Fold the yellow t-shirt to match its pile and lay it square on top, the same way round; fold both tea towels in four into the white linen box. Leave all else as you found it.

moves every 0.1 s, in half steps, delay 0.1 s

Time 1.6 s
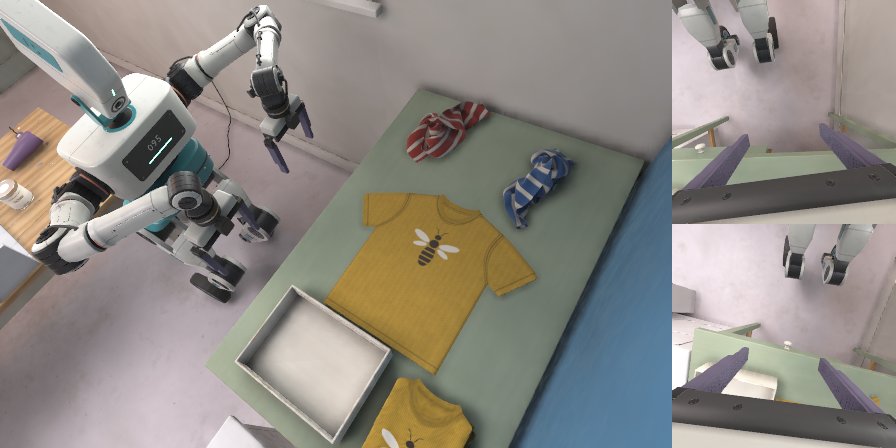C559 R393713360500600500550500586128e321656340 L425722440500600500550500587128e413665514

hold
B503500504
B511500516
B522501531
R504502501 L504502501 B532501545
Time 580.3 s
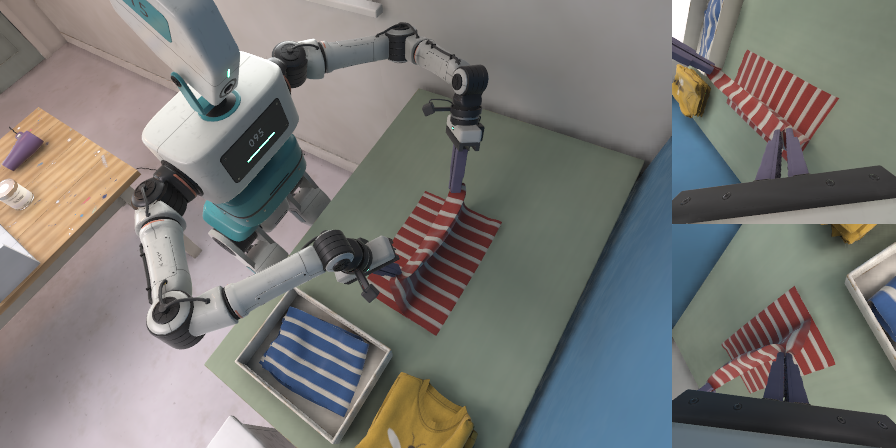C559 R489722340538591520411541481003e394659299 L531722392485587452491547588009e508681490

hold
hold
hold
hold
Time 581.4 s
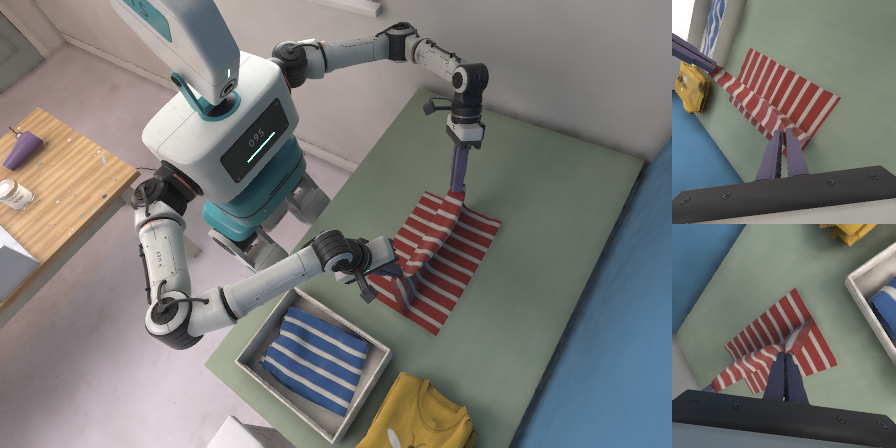C559 R491719339540590520411543484003e394658299 L532719391487586450488549587009e508681490

R535454473506514490500 L528454479490484502500
R540452470505516488500 L531454476490482502500
R543454467505516488500 L535456473490480500500
R545458466507514488500 L539460472490480500500e505484488
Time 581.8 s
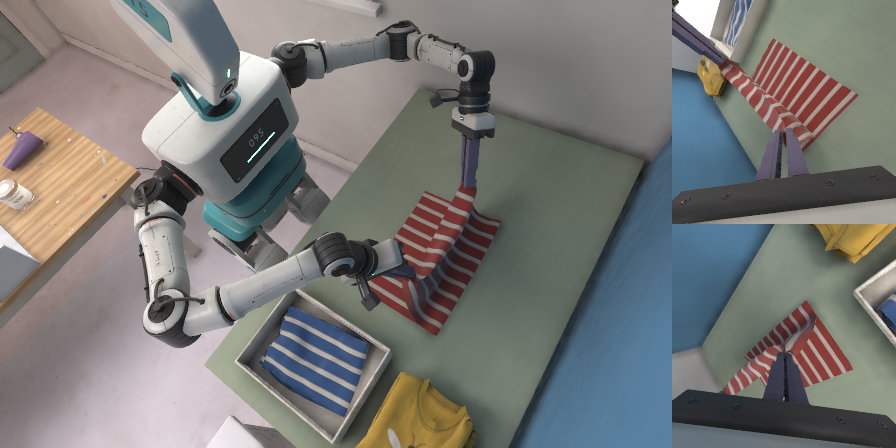C559 R500709333549585518414550496003e395656300 L539709386493582443476554580009e509679487

R545462466507514488500 L540460470490480500500
R547464464505516486500 L543462467487480499500
R551464463504518483500 L547464464486480495500
R552466461504518483500 L553466463486482493500
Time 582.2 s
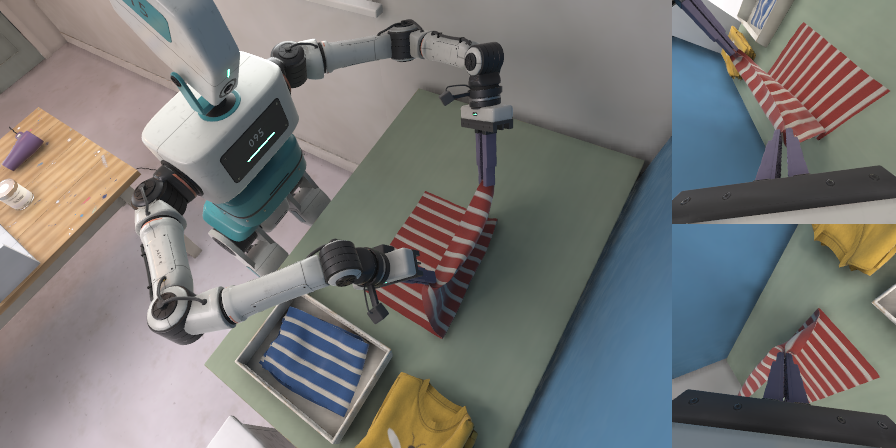C559 R511701325559579516420559508003e397656301 L549701379503576435465561571009e510676483

R554472458504518483500 L554472458484482494500
R555482456504516481500 L558484457484482494500
R558492457502514481500 L561494456487482491500
R561502452500512482500e528510512 L562502452489484488500
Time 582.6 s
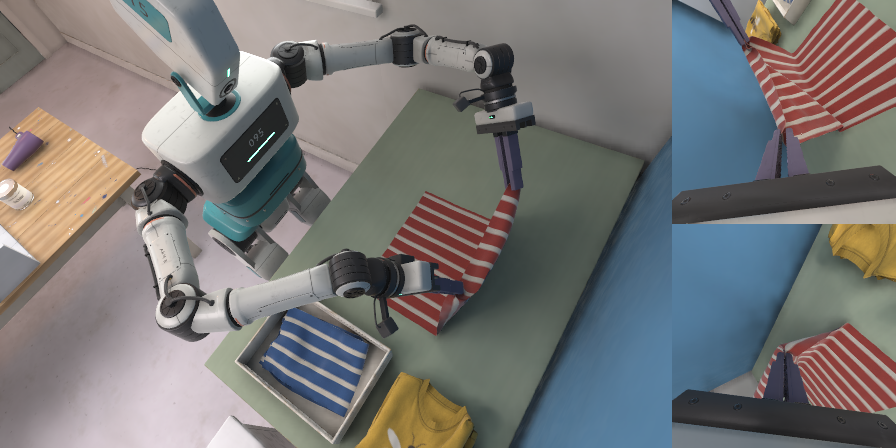C559 R523697315571570510430568519003e401658302 L562697370516568429459570559009e511677476

R559510455496510483500e524514513 L559510455488486486500
R536522471495508487500 L537522473493492487500
R511534493 L509534494
R486544510496498501500 L484546512501504498500
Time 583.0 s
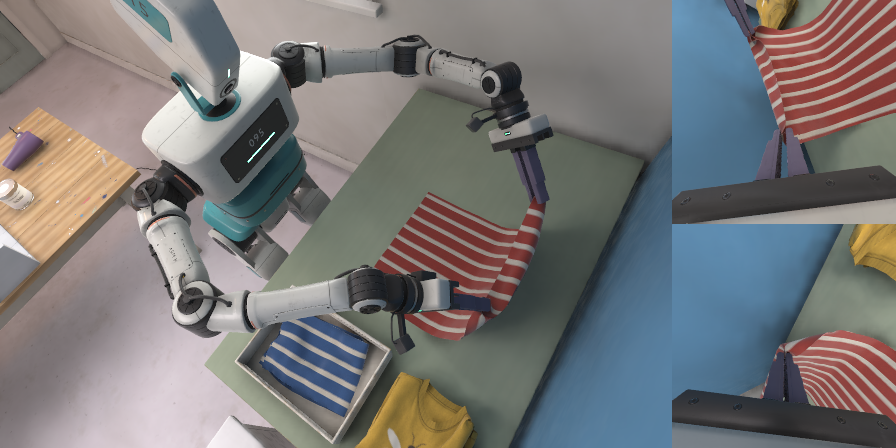C559 R531701309577563505437575522003e404661304 L570701363525563427461576552009e511680472

R468552522496492507500 L469552524506510501500
R457544533497490511500 L459544533509514504500
R450534539495488514500 L450534539512516505500e496498536
R446530540494486516500 L446530542514518505500
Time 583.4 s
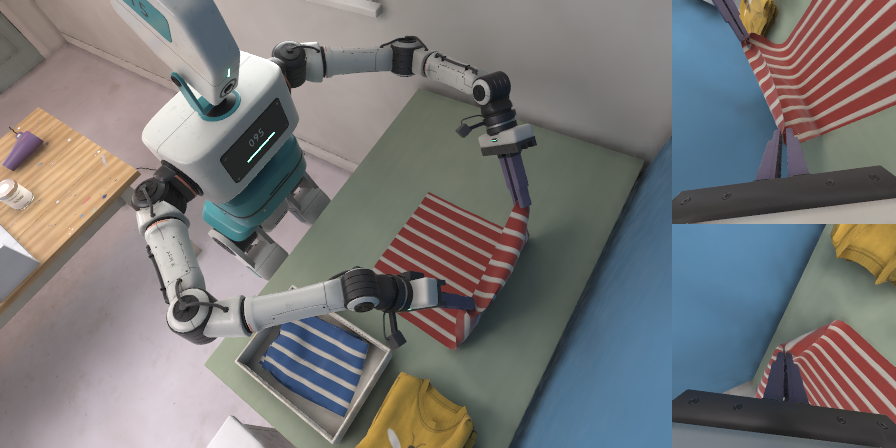C559 R522711316572569508431571514003e399663301 L561711370517568429465572560009e510683480

R446530540494484518500 L446530540515518504500
R448532541494480518500 L446532540515520504500
R448532541494480518500 L448534539515522504500
R450532539492480518500 L448532539515522504500
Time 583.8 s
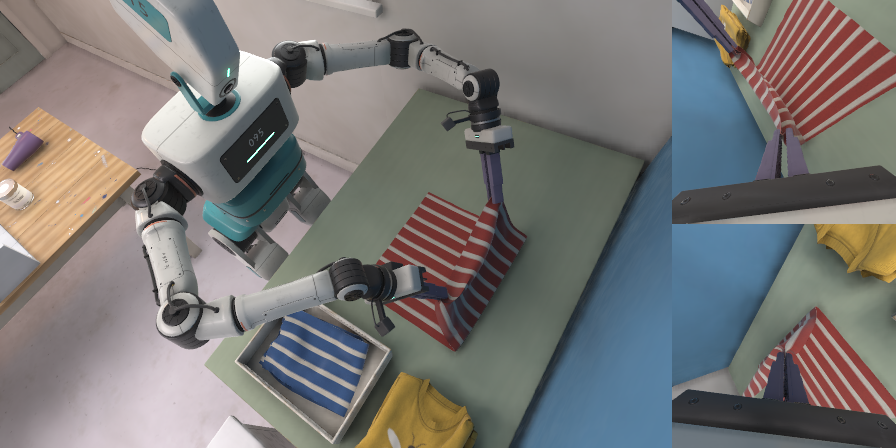C559 R510718325561578513421561501003e396662300 L549718379505576435474564572009e508683486

R451532536492478518500 L450534539517522502500
R451534536490476519500 L453534536516524498500
R455536534487474515500 L455534534515526494500
R457534535489472513500 L457534533517528492500
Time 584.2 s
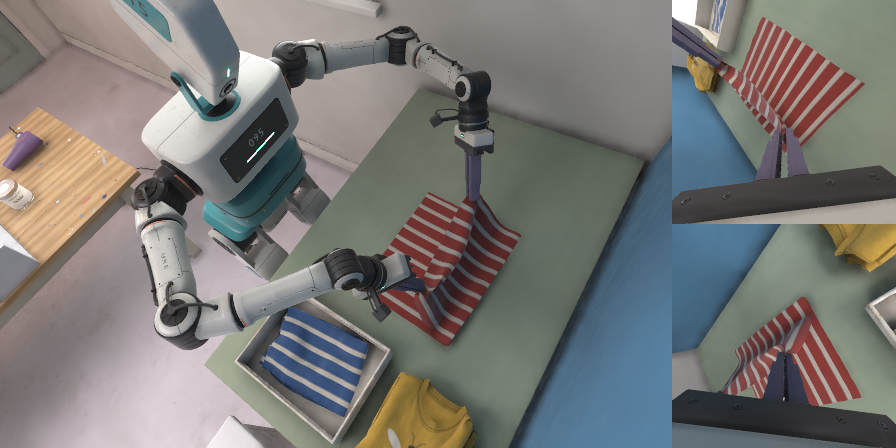C559 R500725333548586516416550481003e396662300 L538725387496583445489555583009e507683490

R457536533489472515500e505496503 L457534533517530492500
R458534531487474515500 L458534531515528492500e498494511
R462532530487474513500 L462534530515528492500e498494509
R464530529489472513500 L463530527514528490500
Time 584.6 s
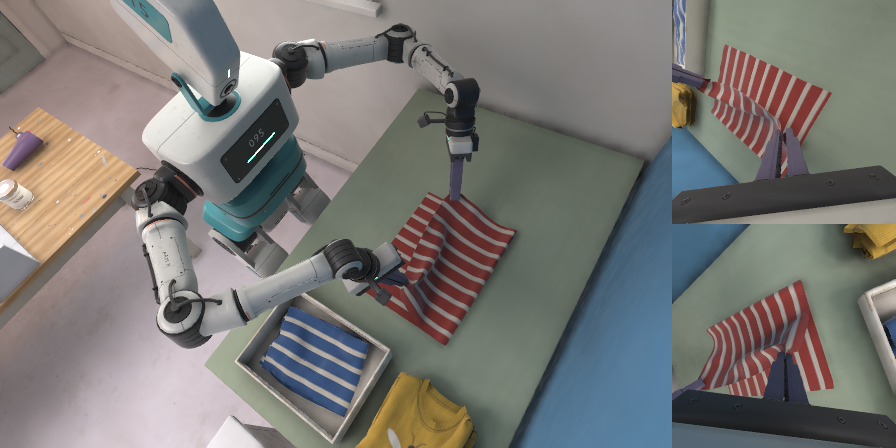C559 R491733340535592516417539459003e398661301 L529733394491589456511545589009e506683492

R463532527489474513500 L463532527514528490500
R467530526489474513500 L467530526515528492500
R469528524491474513500 L469528524513528493500
R468526522491476513500 L468526522512530491500
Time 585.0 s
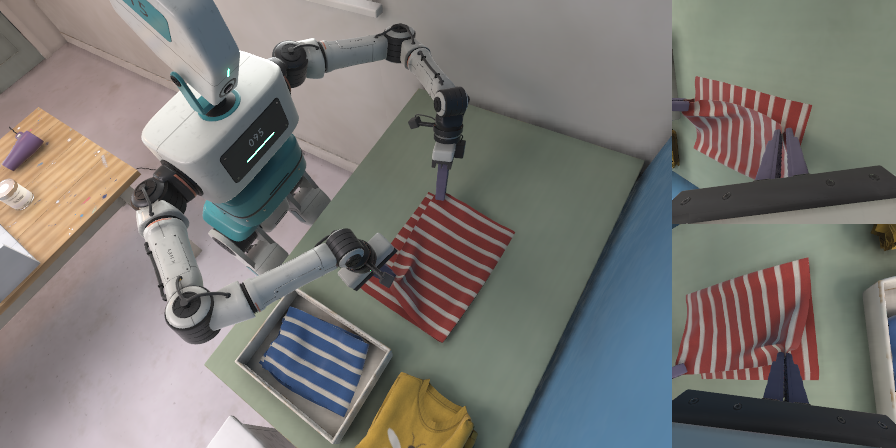C559 R483739345523596514425527440003e401662302 L522739400489594468534534588009e506684492

R470524522490476511500 L470524522512528491500
R478518518492480508500 L478520518511522493500
R484514512494486508500 L484514512507516496500
R493508506 L493506504503508497500
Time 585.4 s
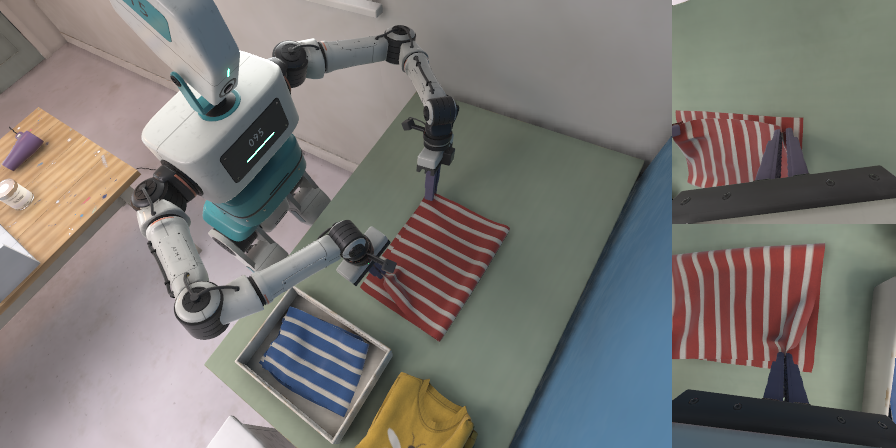C559 R478744349514598511433517428003e405662304 L516744404489597477550525583009e506684492

hold
hold
hold
R499504502497498503500 L500504502504502499500
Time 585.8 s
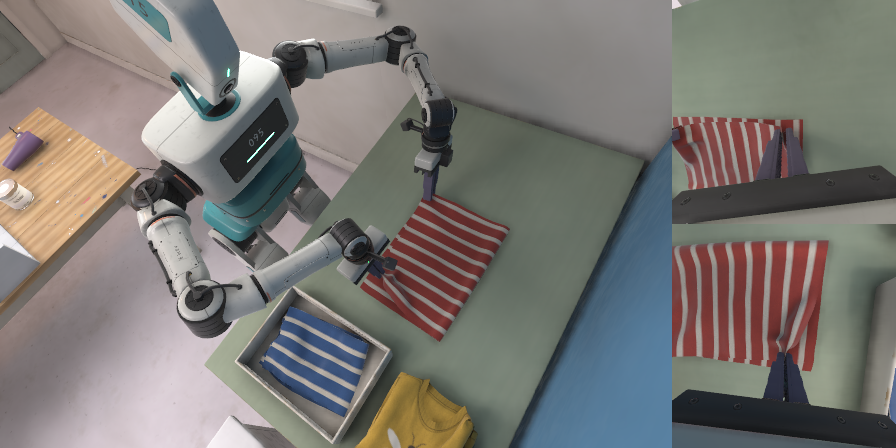C559 R477744349514599511433517427003e405662305 L516744404490597478551524582009e506684491

R495510505494494508500 L500508502507506496500
R494514508490492511500 L501512504511508493500
R494516510489492513500 L501514504515508492500
R496516507489492513500 L499516502515508492500
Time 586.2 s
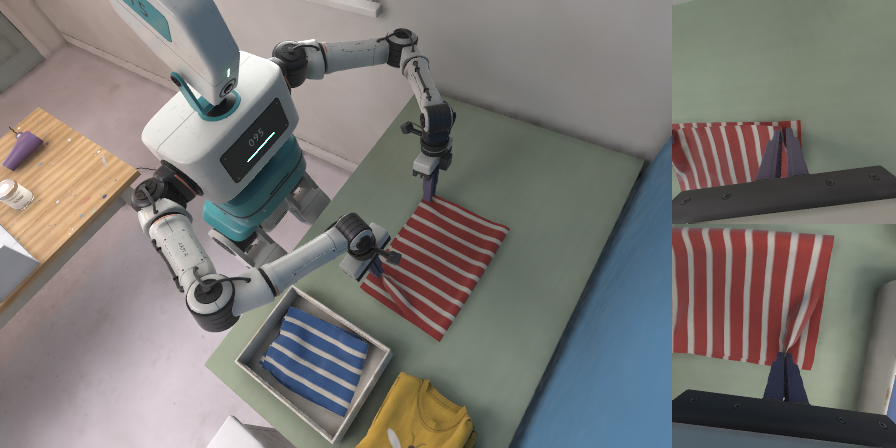C559 R476747351506600504436507423003e411662309 L516746404493599487557515581009e507685487

R495516505490492511500 L500514502513508493500
R495516503 L500512502
R497516503499500502500 L499512502
R498518500 L498512500
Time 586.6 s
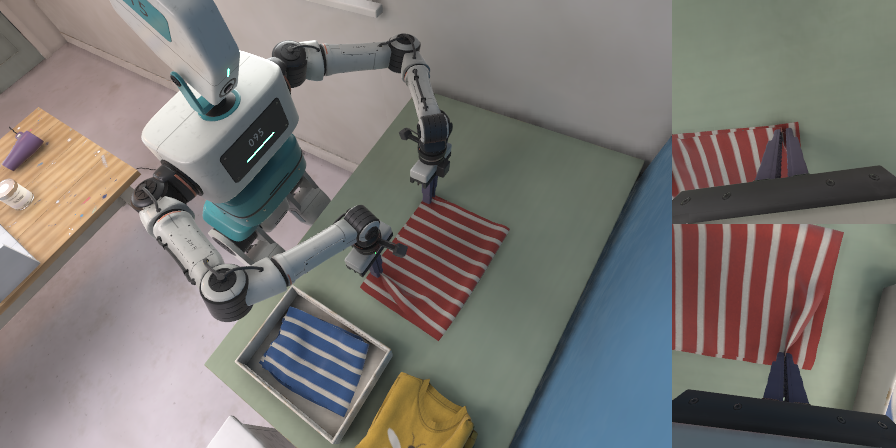C559 R475749352500600500439500421003e415662312 L516749405495600493560509580009e508686484

R500516498500500500508 L500508500500500500510
L500502500500500500508
hold
hold
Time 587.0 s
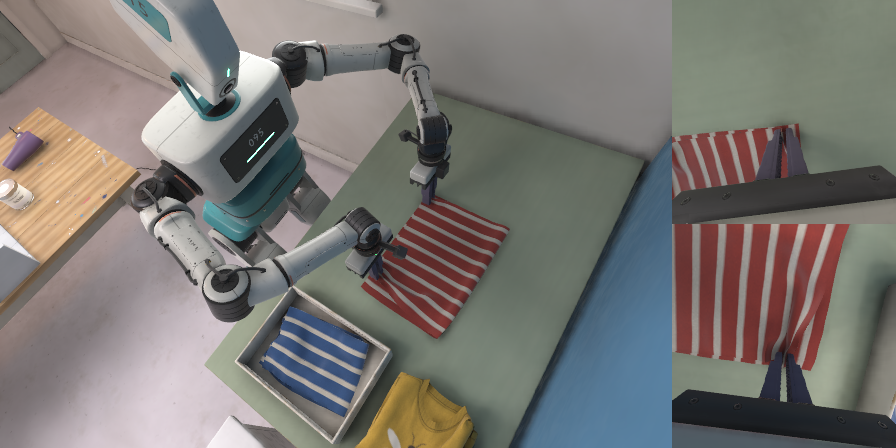C559 R475751352500600500439500421011e415663312 L516750405495600493560509580017e508686484

R500500500500500500511 L502500500500500500505
R497500495 L506500509
R491500490500500500511 L512500518500500500510
R490500486 L515500519
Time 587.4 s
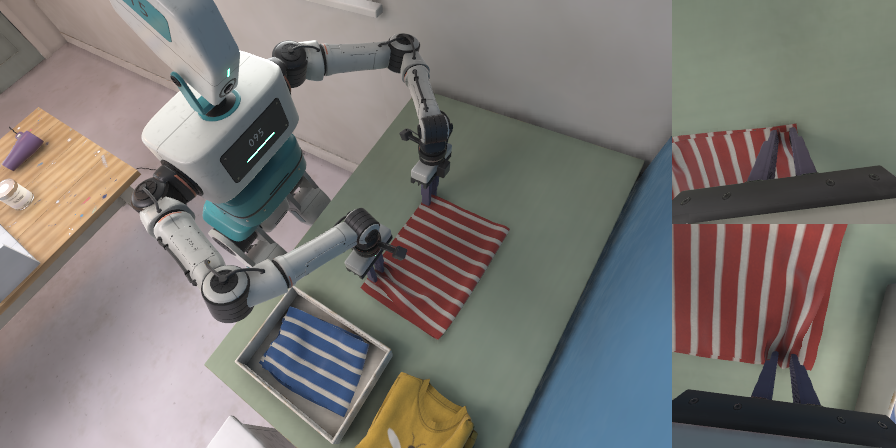C559 R474751351500600500439500421033e414663311 L517750407495600493560509580027e508686486

R490500486500500500511 L515500521500500500505
R490500486 L515500521
R491500488 L515500519
R494500493 L509500510
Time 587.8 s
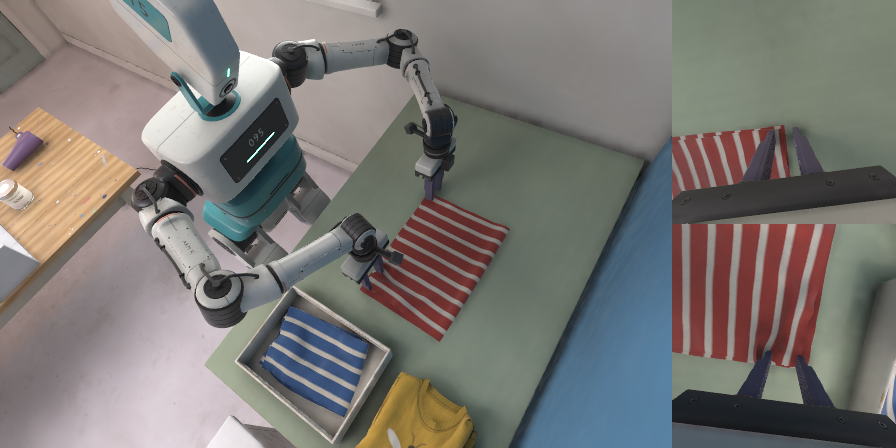C559 R472751348501600500439500421044e411663309 L521750411495600492560509580032e507685489

L503500503
R500494500 L503492503
R500484500500500500506 L503484505500500500508
R500468500 L503468503
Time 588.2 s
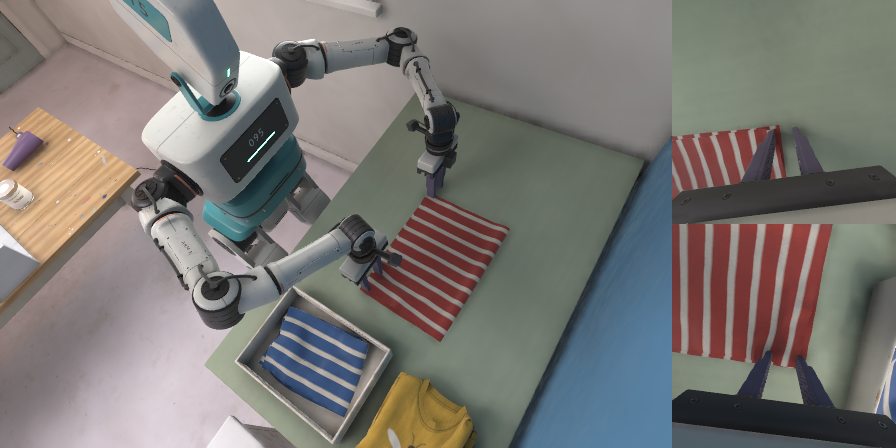C559 R472750348501600500439500421044e411662308 L521749412495600492560509580032e507684490

R500454500500500500511 L500454502500500500518
R503442497 L496442499
R507440494 L491442498e507476494
R505464495 L493462498e505484495
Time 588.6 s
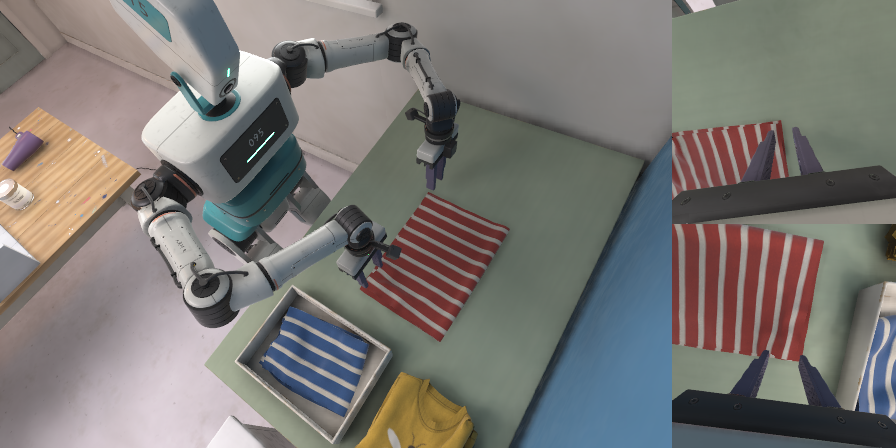C559 R473738347501600500439500421055e409657308 L521737412495600492560509580032e508680490

R502490500 Le501496498
R500500500
hold
hold
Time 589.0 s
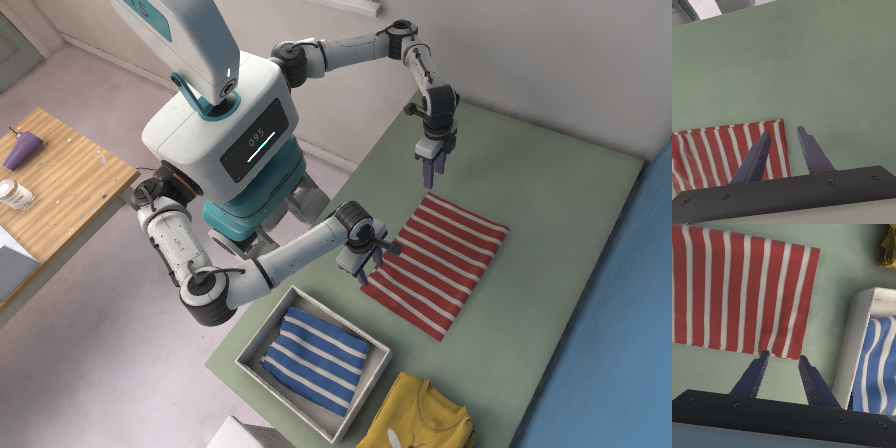C559 R473736347501600500439500421055e409656308 L520735412495600492560509580050e508679490

hold
R519498493497500497500 L494500493
R540494486494500493503 L486500485499500496504
R561494481489500488500 L480500476499500494500
R577494477486498483505 L472502468498500492507
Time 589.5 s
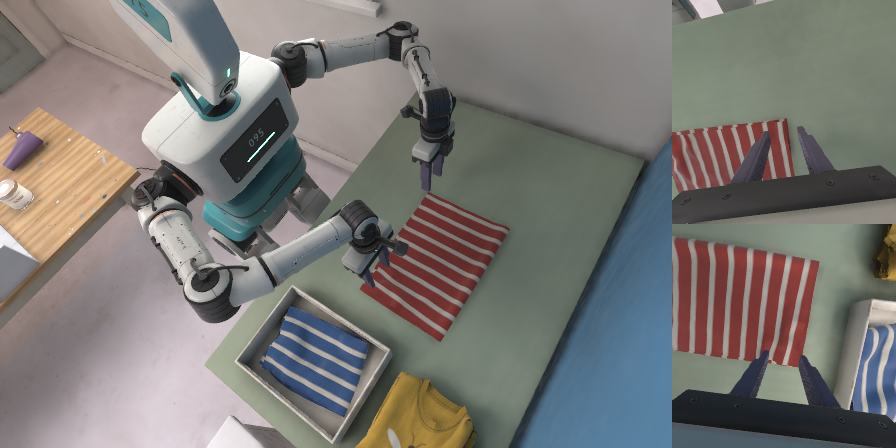C559 R481735344506600495439500421058e413656311 L518735409498600492560508580053e508680488

R581494478487498480500e529494526 L468502462498500492500
R582496480487498480500e529496528 L468502460498498492500
R583496484485498481500e533498533 L465504459498500492500
R582500489485500481503 L465506457499500494504
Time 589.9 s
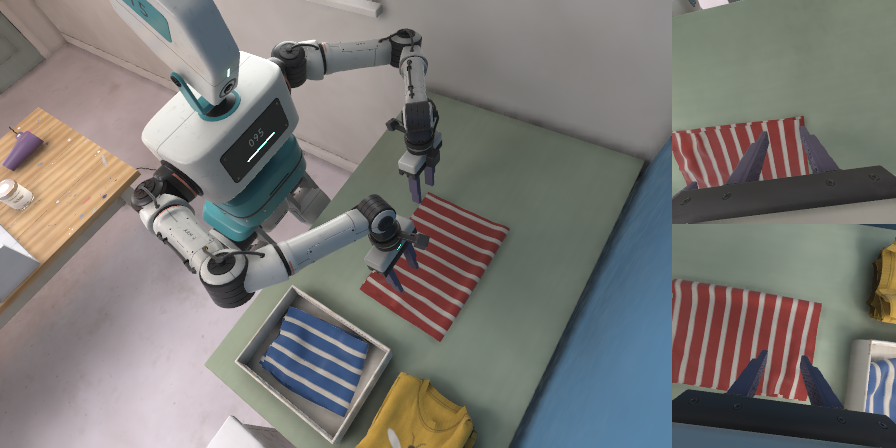C559 R499735340519597485440500420060e420655318 L510736400504599491560505580057e510682480

R580502491488500482500 L463506456499500494500
R579504495488500482500 L462508452499500494500e505500452
R580510499488500482500 L461514450499500494500e501504446
R581516503488500482503 L459520448499500494504
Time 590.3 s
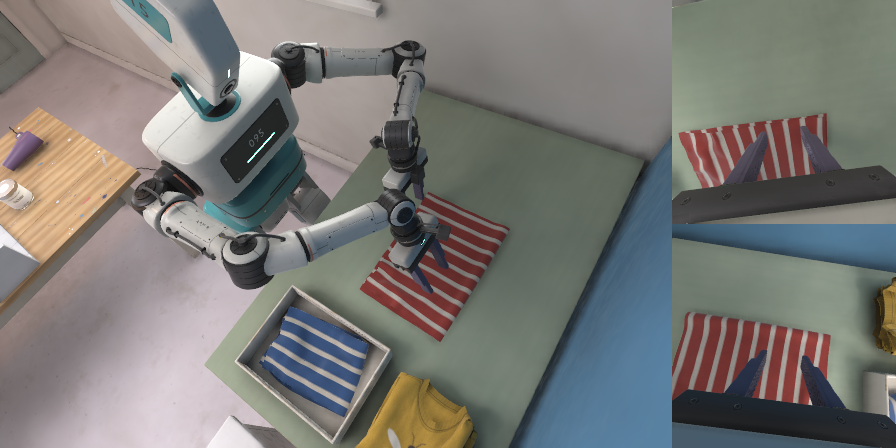C559 R517735339531592476440500420063e428658327 L502738389509599490560503580061e511683469

R580522507488498482500 L456526447499500494500
R577524510488498484500 L456528445499500494500
R562522510491500488500 L464524453499500496500
R544516510493500489500 L474518467499500496500
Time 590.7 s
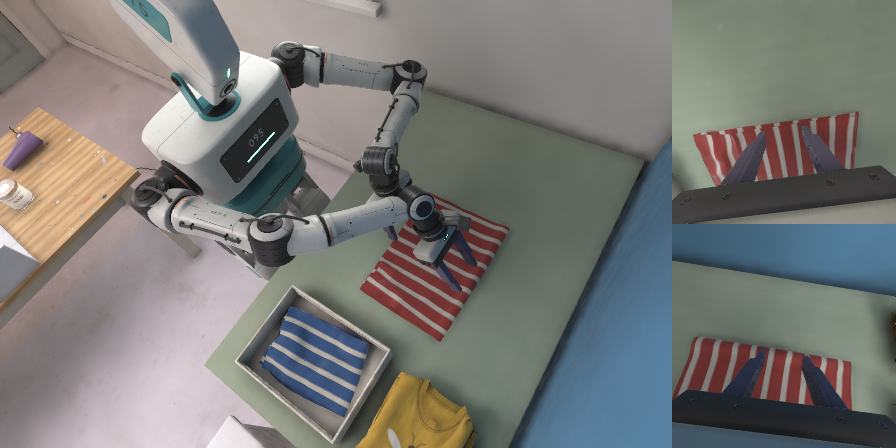C559 R533740341540586470440499420066e436666341 L493744378513599490560500580065e508687455

R524510505 L486508483
hold
hold
hold
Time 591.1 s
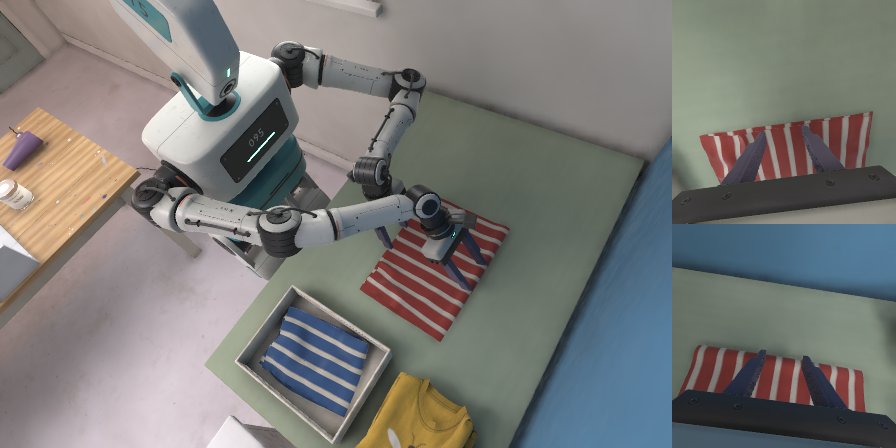C559 R536742341542585468440500420066e437667344 L491745376514598490560500580065e508688452

R502508501 L502506500
R502518501 L502514500
R502526501 L504520501
R502528500 L504520499
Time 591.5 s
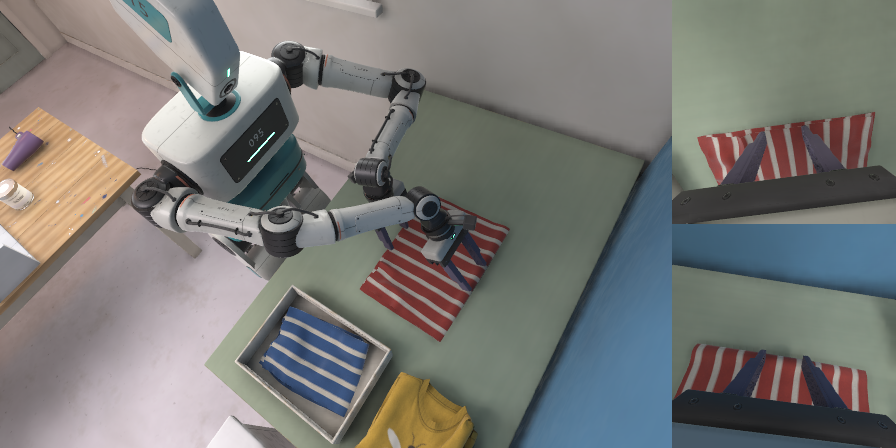C559 R536745341543585468440500420066e437670345 L492748376514598490560500580065e508689453

R500526502 L502518500
R500520502 L500514500
R500514500 L500512500
R500512500 L500510500
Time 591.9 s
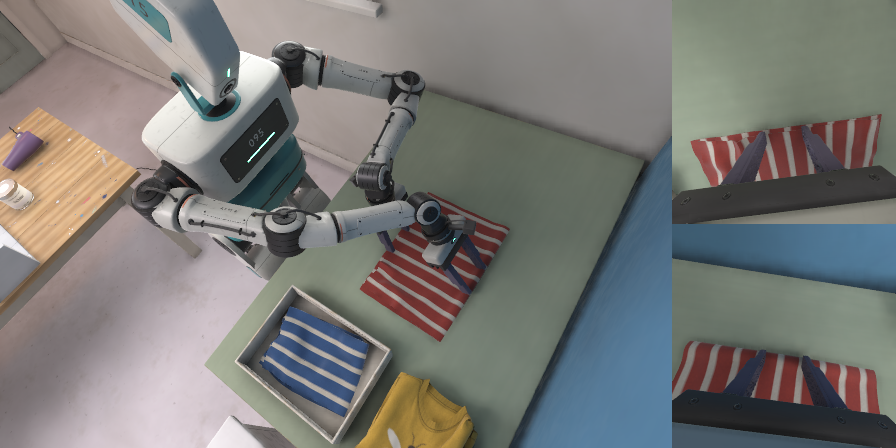C559 R537750342543585468440500420066e437673346 L492751376514598490560500580065e507691453

R500508500 L500508500
hold
hold
R500504500500500500493 L500506500500500502494
hold
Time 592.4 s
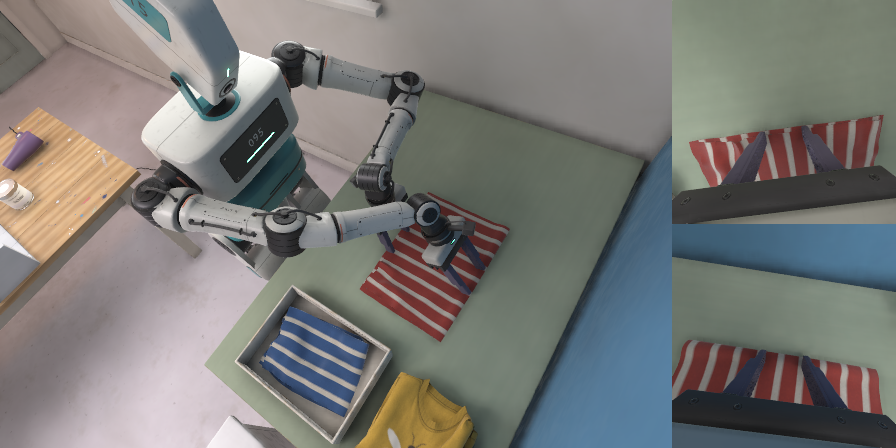C559 R537750342543585468440500420066e437673346 L492751376514598489560500580065e507691453

L500506500500500500500
R500504500500500500504
hold
hold
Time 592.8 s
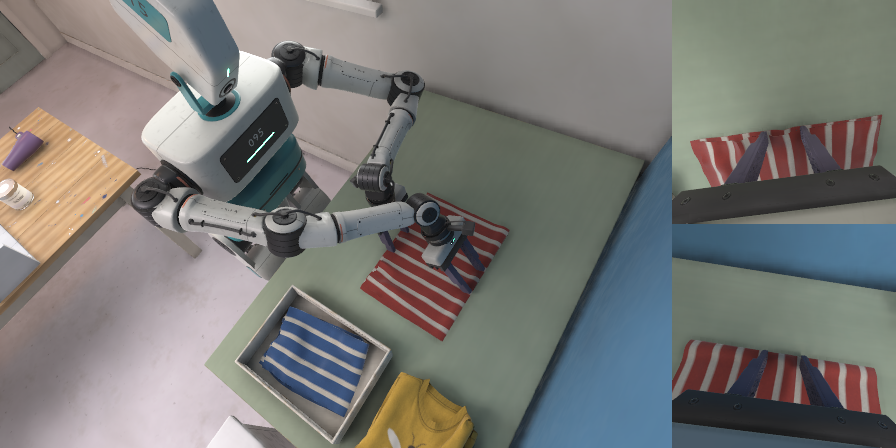C559 R537750342543584468440500420059e437673346 L492751376514598490560500580059e507691453

R500504500500500502493 L500506500500500500493
hold
hold
hold
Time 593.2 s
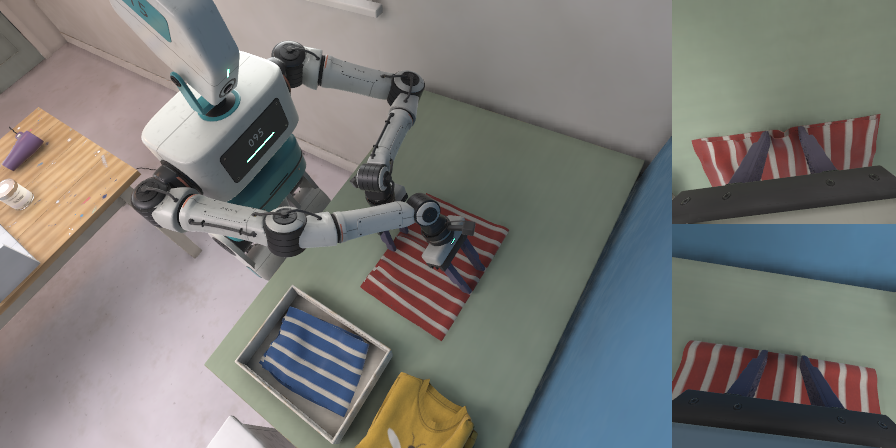C559 R537750342543584468440500420052e437673347 L492751376514598489560500580052e507691453

R500504498500500500493 L500506500500500502492
hold
L500506502500500500500
hold
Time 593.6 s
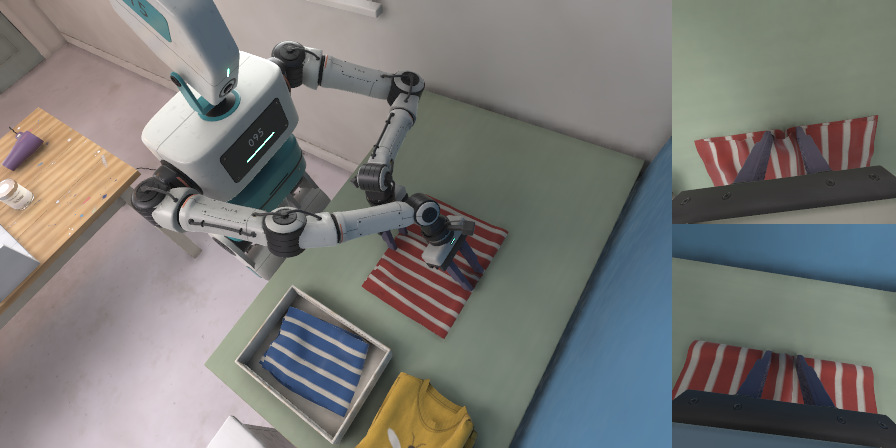C559 R537750342543584468441500420045e437673346 L492751375514599489560500580044e507691453

R500504498500500502493 L500506500500500500493
hold
hold
hold
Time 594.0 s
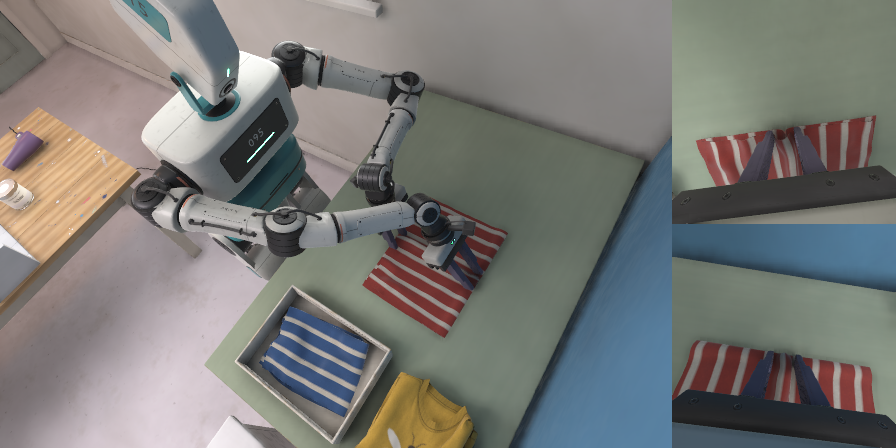C559 R537750342543585468441500420038e437673347 L492751375514598489560500580037e507691453

R500504500500500500492 L500506500500500500493
hold
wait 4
R500504498500500500494 L499506502500500502493
hold
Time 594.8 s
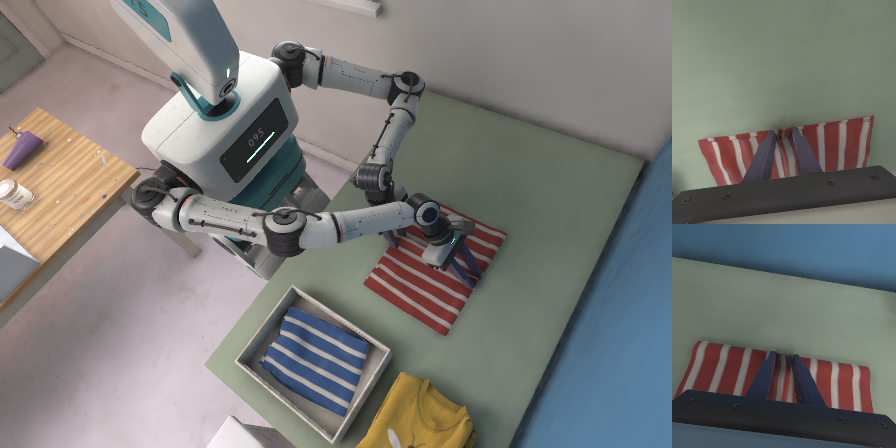C559 R537750342543584468441500420030e437673346 L492751375514598489560500580030e507691454

R500504500500500502494
L500506500
hold
hold
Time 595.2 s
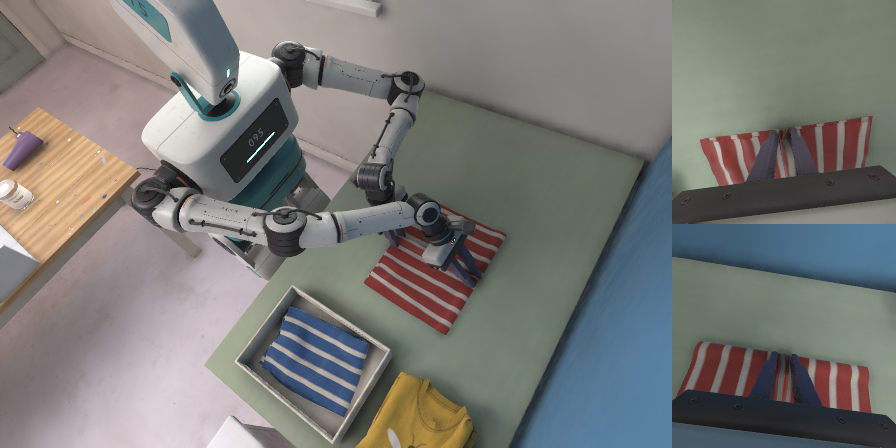C559 R537750342543585468441500419024e437673347 L492751376514599489560500580024e507691454

R500504498502500500492 L500506500500500500493
hold
R500504500
hold
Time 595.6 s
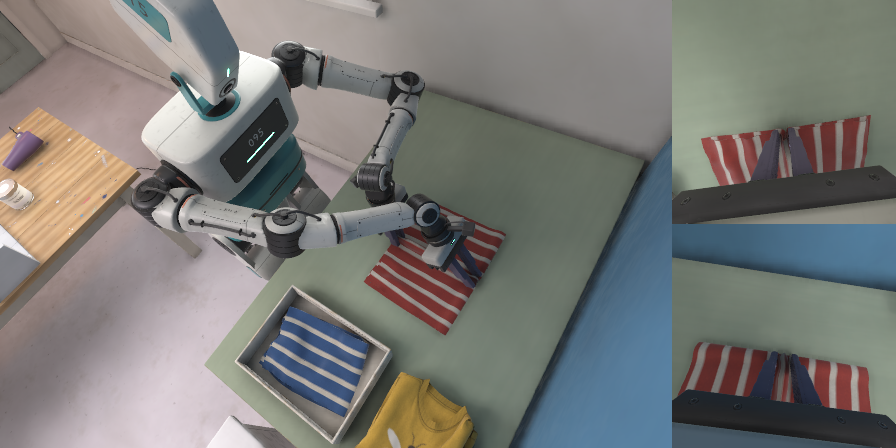C559 R537750342543585469441500419017e437673346 L492751375514598489560500580017e507691454

R500504500500500500493 L500506502500500500493
hold
hold
hold
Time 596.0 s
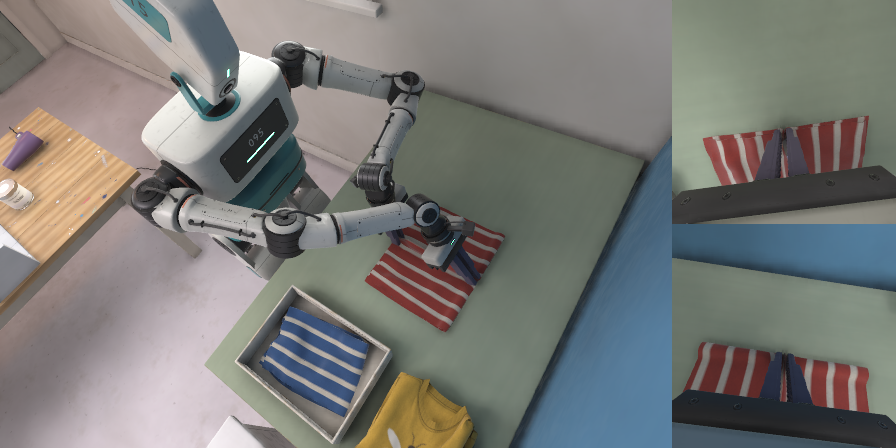C559 R537750342543584469441501419009e437673346 L492751375514598489560501580010e507691454

R500504498500502502495 L499506502502500500495
R500504498500502502495 L499506502502500500495
R500504500
hold
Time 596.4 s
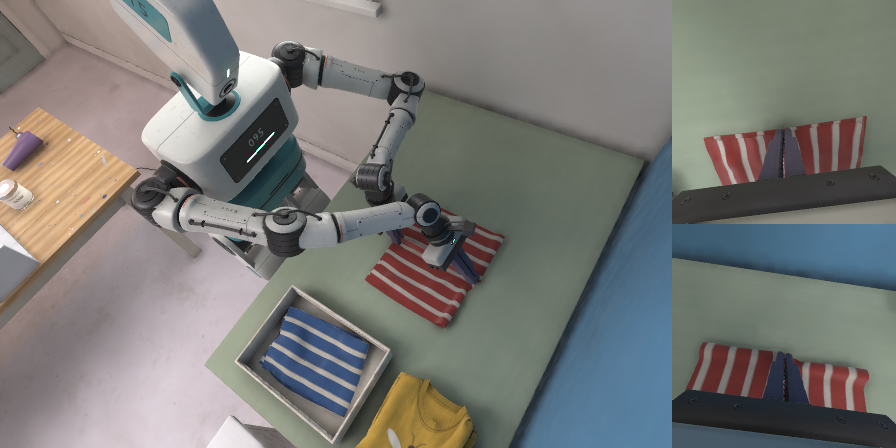C559 R537750342543585468440500420003e437673346 L492751375514598489560500580004e507691453

hold
R500504500500500500490 L498506500500500502490
hold
hold
hold
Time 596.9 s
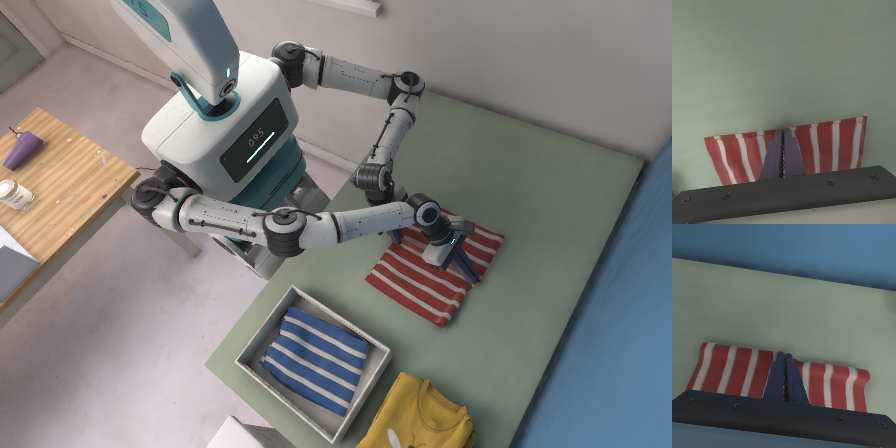C559 R537750342543585468440500420003e437673346 L492751375514598489560500580004e507691453

hold
L499506502
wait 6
R500494498 L499496502
R500482498 L499484502
R501468498 L500468500
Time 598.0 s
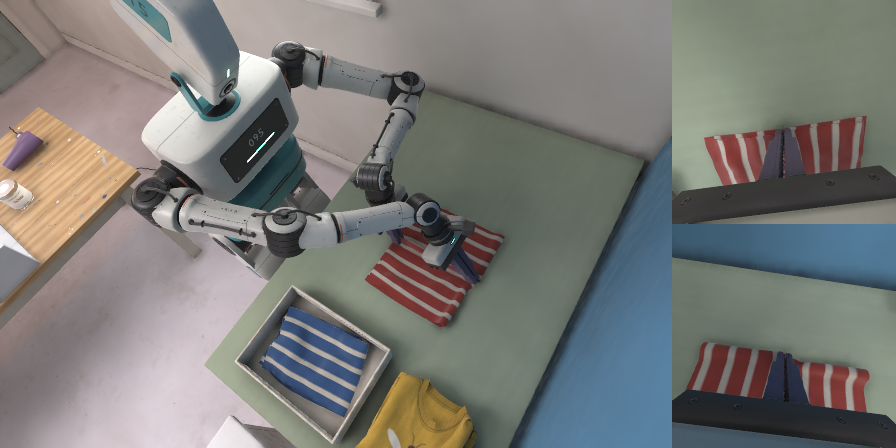C559 R536749342543585468440500420003e437672345 L492750376514598489560500580004e507690454

R502458500 L498458500e506474492
R500454500 L498454500
R500454498 L498454500
R500454498 L498454500
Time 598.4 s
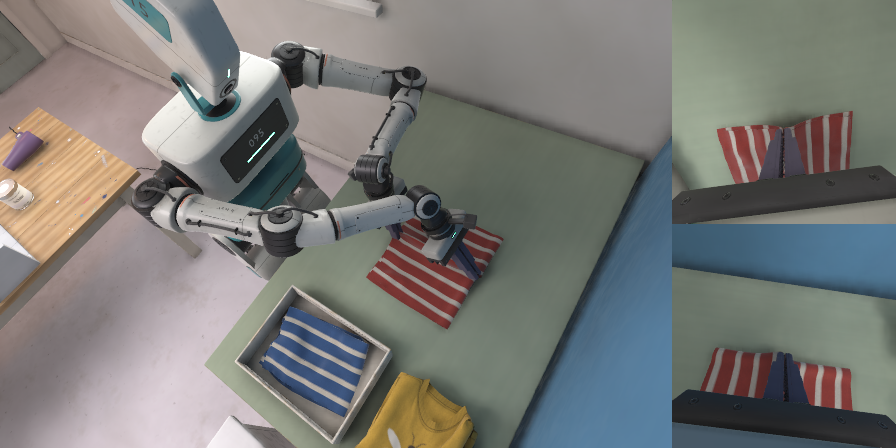C559 R536740342543585468440500420003e437666344 L492741376514598489560500580004e509685452

R498454500 L498454500
R496452501 L494454501
R496452499 L494452501e504464491
R496454499 L494454501e507450494
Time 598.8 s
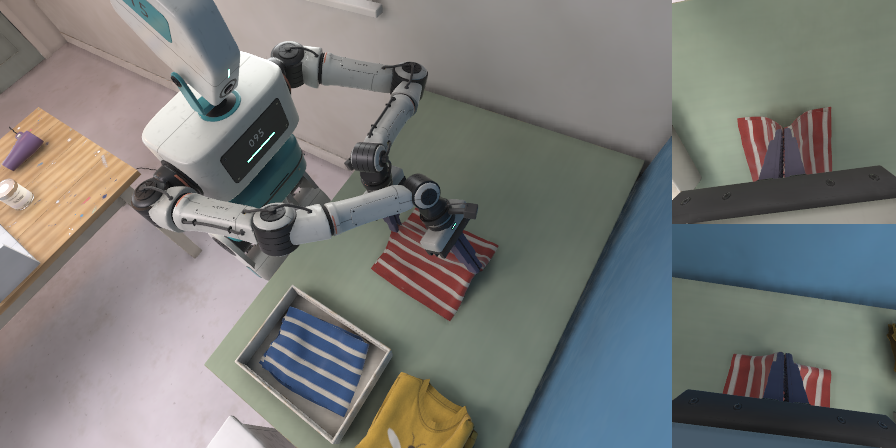C559 R536729342543585468440500420003e436660342 L491731376514598489560500580004e509679451

R494456499 L494456499e504458493
R494456499498500500500 L492456500e502460493
R494454499 L492454500499500502500e504452501
R492454500497500503500e494472501 L490454500497500503500
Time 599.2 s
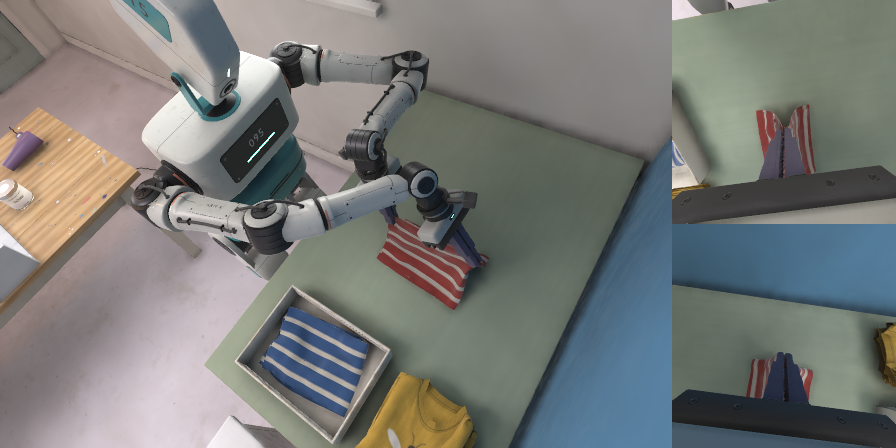C559 R534719342542585468440499420003e434654340 L490720376514598489560501580004e511669450

R489456498 L488454501497500505500
R487454497497500503500 L485454497
R487460497497500503500 L487460497499500502500e497462495
R489466497496500501500 L489466497e498462500
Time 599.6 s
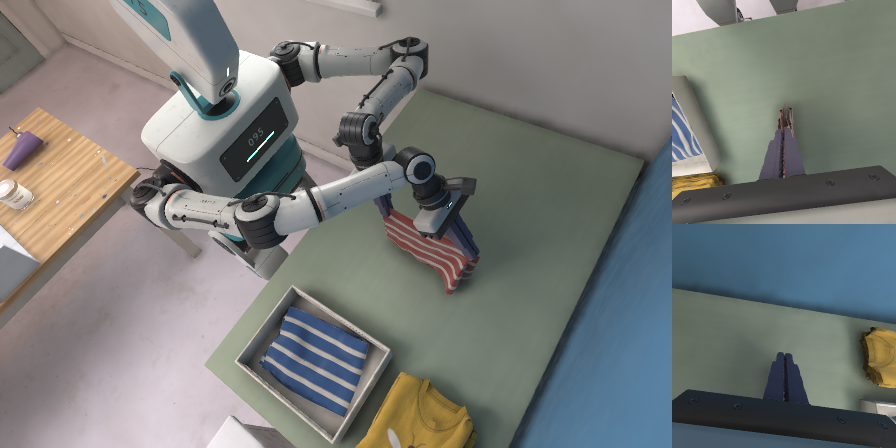C559 R532709341541585466440496420003e433648340 L487710375512598487560504580004e510661450

R492474500 L490476500499500502500
R496486499498500500500 L494488499499500502500
hold
L500500500
